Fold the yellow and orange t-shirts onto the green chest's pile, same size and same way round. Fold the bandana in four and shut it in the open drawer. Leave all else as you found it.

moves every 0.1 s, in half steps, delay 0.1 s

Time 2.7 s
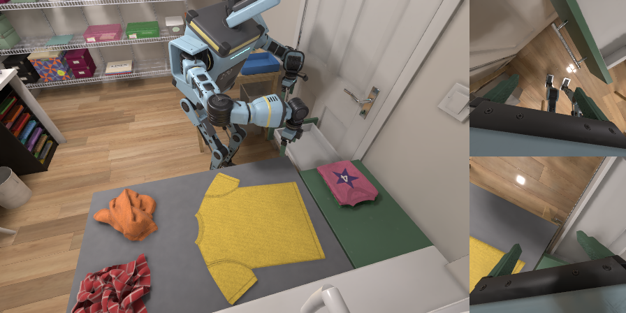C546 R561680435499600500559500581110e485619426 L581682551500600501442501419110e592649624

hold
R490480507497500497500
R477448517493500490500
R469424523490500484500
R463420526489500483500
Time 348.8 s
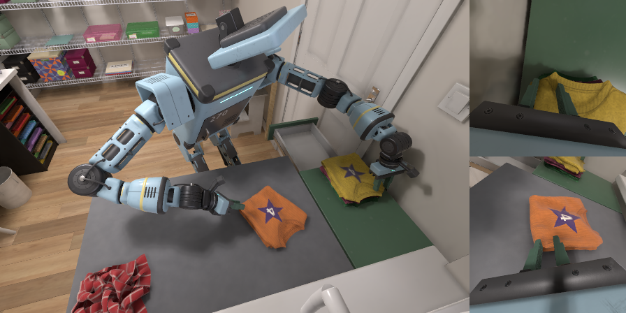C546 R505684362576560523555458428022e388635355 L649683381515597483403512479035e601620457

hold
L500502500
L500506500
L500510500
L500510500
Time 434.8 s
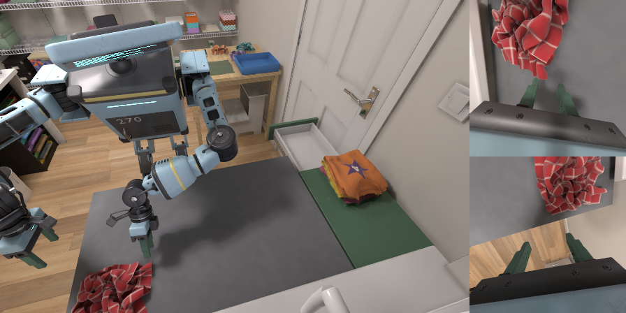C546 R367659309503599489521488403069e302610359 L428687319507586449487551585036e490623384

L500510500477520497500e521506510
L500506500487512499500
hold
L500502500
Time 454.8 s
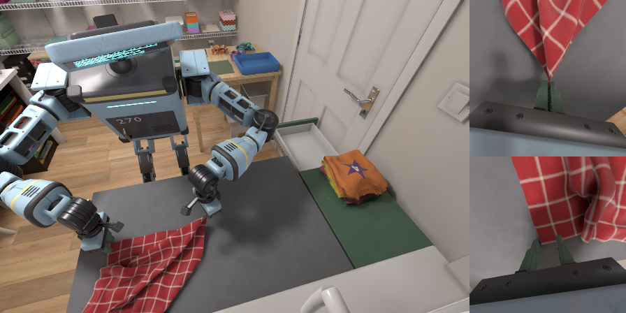C546 R389693327500600500521500402032e319626355 L477684351501600500442500582003e525626410

R506526494
hold
hold
hold
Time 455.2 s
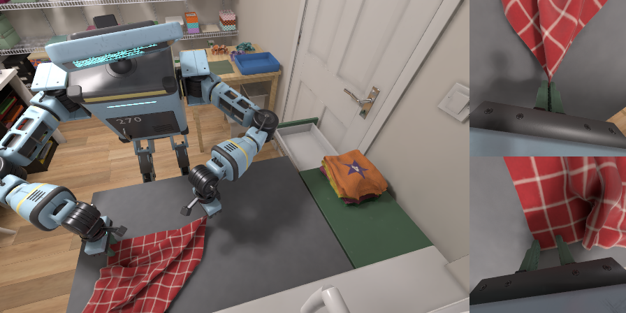C546 R390697326500600500521500402032e321628355 L477684351501600500442500582003e525626410

R500502500
R500504500
R500506500
R500504500
R500506500
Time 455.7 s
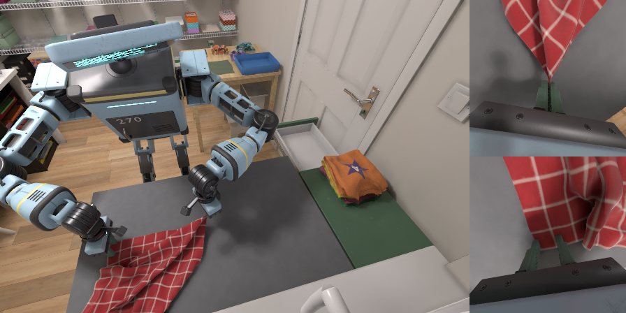C546 R390698326500600500521500402032e321629355 L477684351501600500442500582003e525626410

hold
R500506500500500500493
hold
L500500500
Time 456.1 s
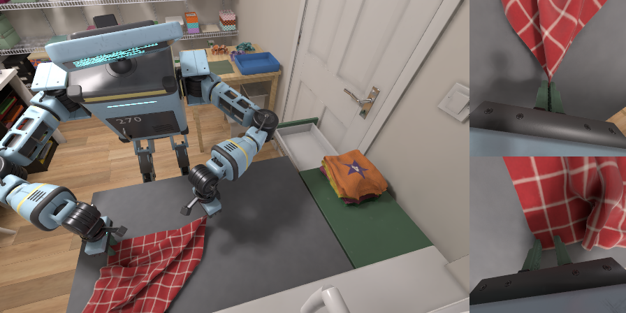C546 R390698326500600500521500402026e321629355 L477684351501600500442500582003e525626410

hold
R500504500500500500496
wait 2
R500506500
R500506500500500500494
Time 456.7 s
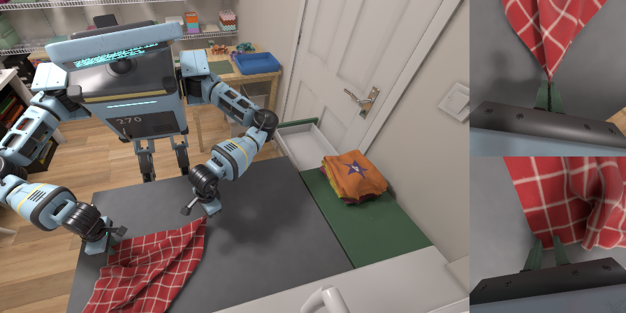C546 R390698326500600500521500402022e321629355 L477684351501600500442500582003e525626410

hold
hold
hold
R500504500500500500496
hold
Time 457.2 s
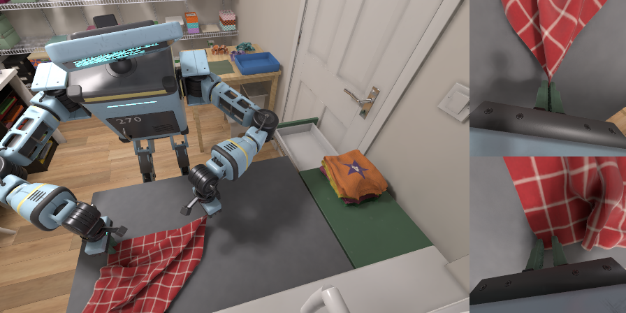C546 R391698326500600500521500402017e321629355 L477684351501600500442500582003e525626410

hold
R500506500
R500506500500500500496
hold
hold
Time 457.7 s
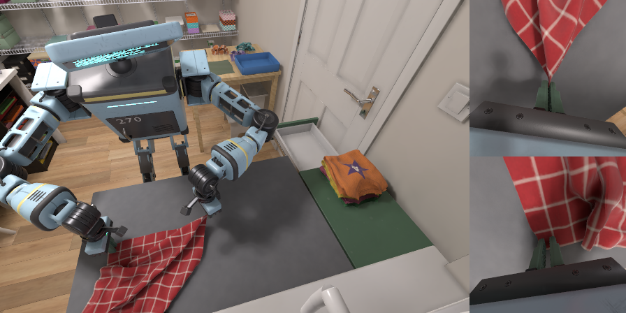C546 R391698326500600500521500402009e321629355 L477684351501600500442500582003e525626410

hold
R499504499500500500497
hold
R499506499500500500504
hold
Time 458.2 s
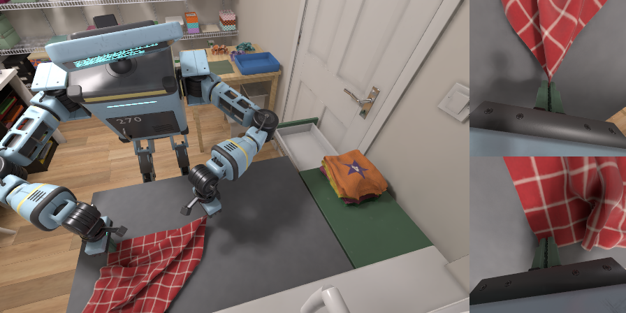C546 R391698326500600500521500402003e321629355 L477684351501600500442500582003e525626410

R500506500500500500495
hold
hold
hold
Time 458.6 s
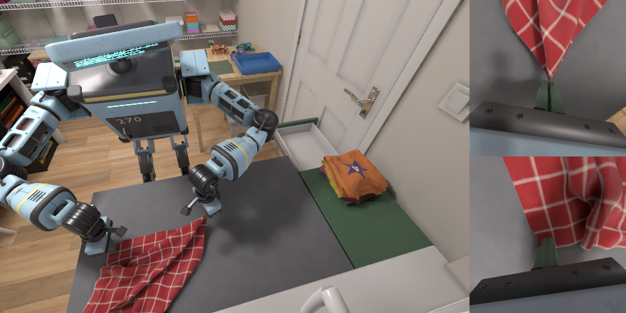C546 R391698326500600500521500402000e321629355 L477684351501600500442500582003e525626410

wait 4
R499504507
R496504521
R496504533
R495506537
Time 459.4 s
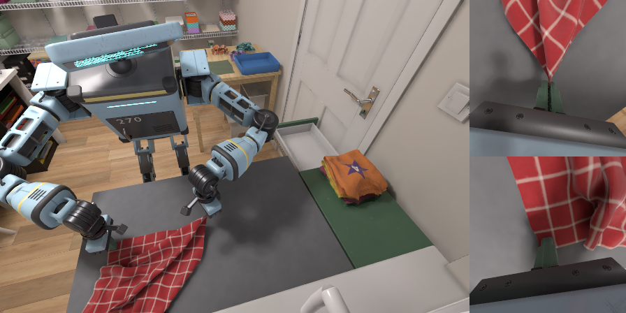C546 R390698328500600500521500402000e320629356 L477684351501600500442500582003e525626410

R496506535
R495504537
R495506537
R496506538
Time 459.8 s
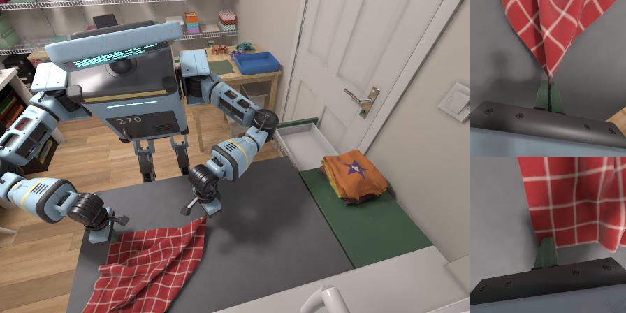C546 R389698335500600500521500402000e317629357 L477684351501600500442500582003e525626410

R496504538
R495504537
R496506535
R496506535
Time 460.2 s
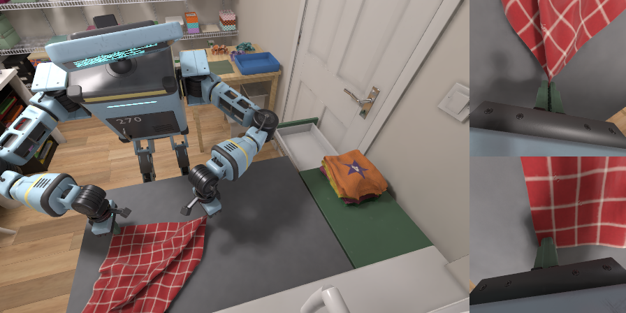C546 R389698342500600500521500402000e314630358 L477684351501600500442500582003e525626410

R496504530
hold
R499506507
hold
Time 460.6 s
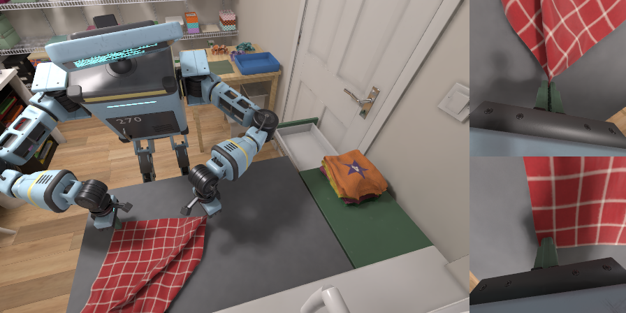C546 R388698346500600500521500402000e313631358 L477684351501600500442500582003e525626410

hold
R499498504501502501500
R499492504501504501510
R501486501503506500508
R501484499501508499521
R500484494500508500500
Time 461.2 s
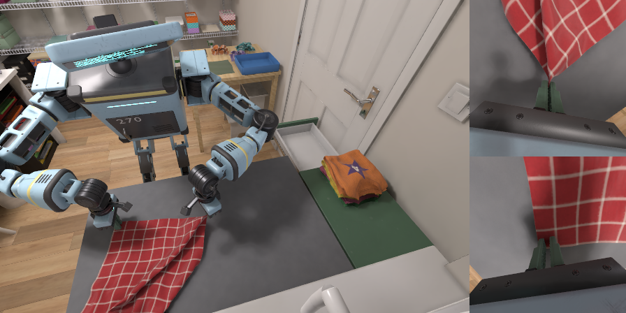C546 R388696347500600501518501402007e313630358 L477684351501600500442500582003e525626410

R499488490500510500540
R500494486500510500532
R500498486500510500500
R500500492
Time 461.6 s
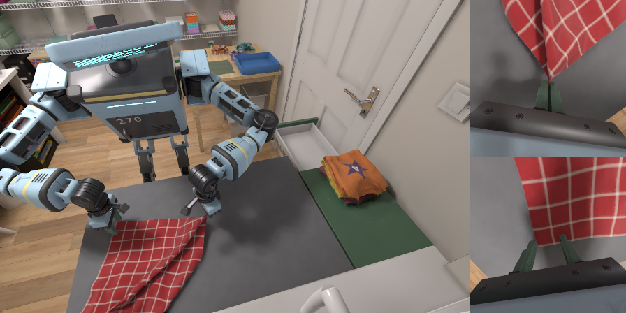C546 R388694345500600501512501401054e313629358 L477684351501600500442500582003e525626410

R499500496500502500500
hold
hold
R499514493
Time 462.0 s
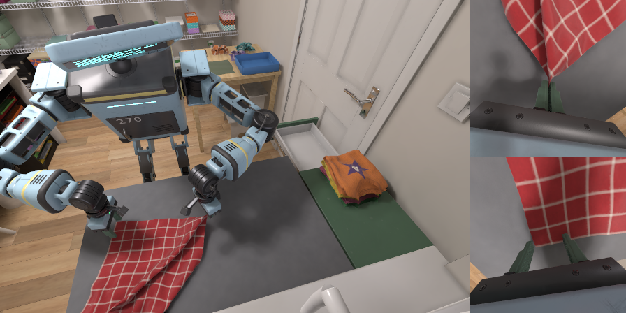C546 R388694344500600501509501400057e313629358 L477684351501600500442500582003e525626410

R499526487
R499522490
hold
hold
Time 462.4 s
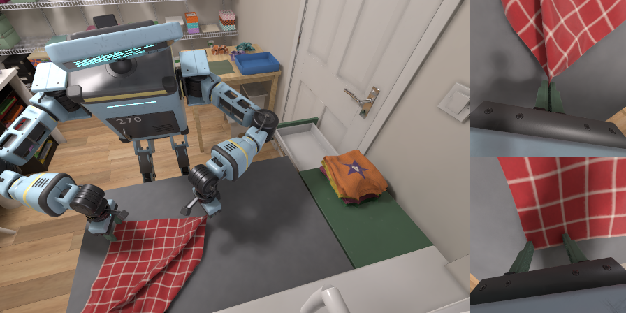C546 R388697342500600501509501400057e313631358 L477684351501600500442500582003e525626410

hold
R499502501
R500506500
R500508500
R500508500
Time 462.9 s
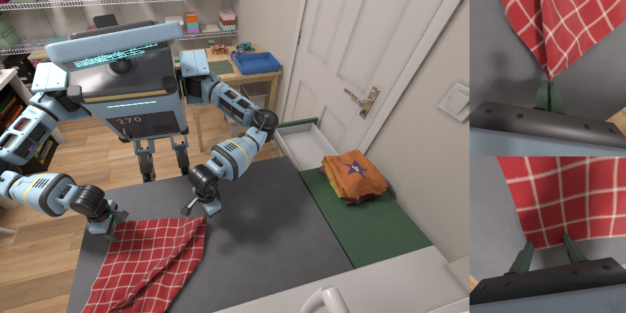C546 R388698342500600501509501400057e313631358 L477684351501600500442500582003e525626410

hold
hold
R500508500500500500494
hold
R500506500
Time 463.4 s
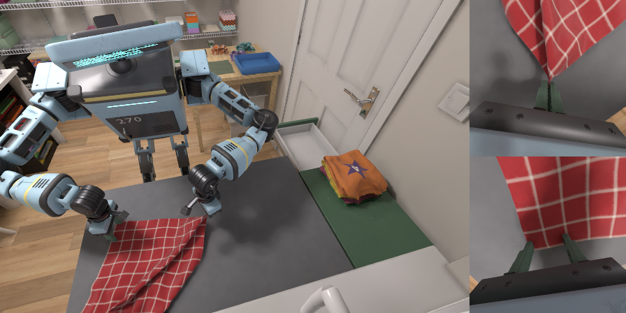C546 R388698342500600501509501400052e313631358 L477684351501600500442500582003e525626410

hold
R500506500500500500495
hold
R500508500
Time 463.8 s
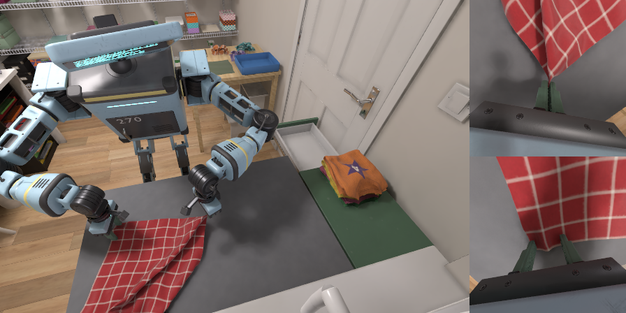C546 R388698342500600501509501400047e313631358 L477684351501600500442500582003e525626410

hold
R500508500500502500494
R500506500
hold
hold
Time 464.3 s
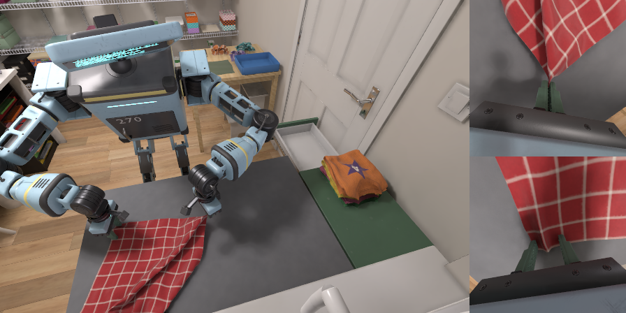C546 R388698342500600501508501400042e313631358 L477684351501600500442500582003e525626410

R499508501500500500496
hold
hold
hold
R499506499501500501494
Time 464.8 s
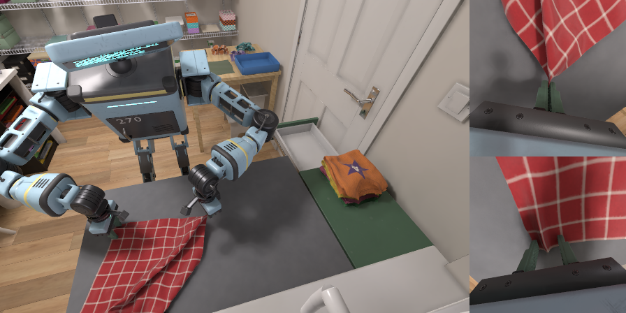C546 R388698342500600501508501400038e313631358 L477684351501600500442500582003e525626410

hold
hold
R499508501
R499508501500500500495
hold
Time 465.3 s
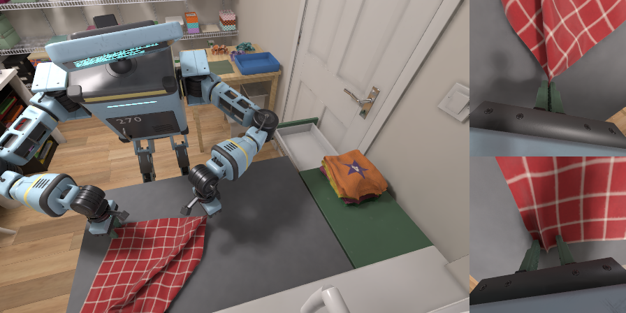C546 R388698342500600501508501400032e313631358 L477684351501600500442500582003e525626410

hold
hold
R497506500500500500495
hold
R500508500
